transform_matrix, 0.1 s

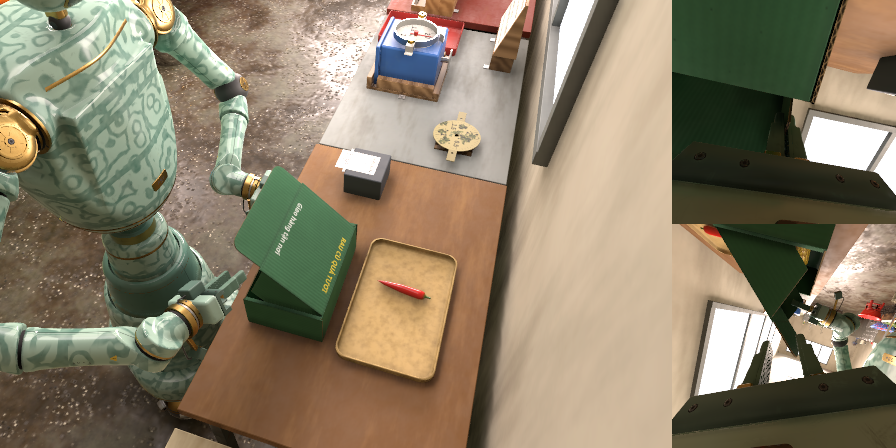R 436 -207 242, 21 95 -25, -86 6 -50, 34. L 466 109 144, 99 2 -11, -2 100 0, 2. Base. Camera 812 -713 1113, -20 62 -76, 95 31 1
right matrix: 0.458 -0.864 0.209 0.436 -0.320 0.059 0.945 -0.207 -0.829 -0.500 -0.250 0.242; gripper: 0.034
left matrix: -0.106 -0.016 0.994 0.466 0.003 1.000 0.016 0.109 -0.994 0.005 -0.105 0.144; gripper: 0.002
base: 0.000 0.000 0.000

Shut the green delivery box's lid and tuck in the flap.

right matrix: 0.663 -0.748 0.025 0.437 -0.081 -0.039 0.996 -0.212 -0.744 -0.662 -0.086 0.246; gripper: 0.036
left matrix: -0.121 -0.023 0.992 0.466 0.004 1.000 0.024 0.111 -0.993 0.006 -0.121 0.141; gripper: 0.000
